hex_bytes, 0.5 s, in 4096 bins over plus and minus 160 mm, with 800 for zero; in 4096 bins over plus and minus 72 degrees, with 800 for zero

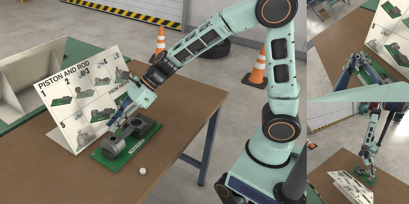R -138 581 647, -65 69 -30, -42 0 91, 19. Base. Camera 728, 0 60 80, 100 -1 0

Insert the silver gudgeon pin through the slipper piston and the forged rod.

7EA80B8108047F3806FFF800800800
